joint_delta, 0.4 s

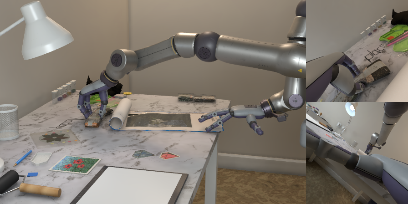R joints -67 79 113 31 -63 -11, 334 278 715, 35 32 -88, 66 59 47, 106, tips 134 1 35, 30 126 133, 5 158 122, -21 151 116. L joints 19 70 37 -32 28 22, 750 515 758, 8 -3 -100, -91 -42 -6, 23, tips 17 -28 138, 24 -67 138, 6 -67 138, -13 -63 134. Camera -645 1591 1284, 69 -68 -26, -70 -71 0

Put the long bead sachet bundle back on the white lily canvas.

R502500497503517492500t500500500i499489505r500500500 L483444550465518540485t499496499i500502499m500501500r500502500
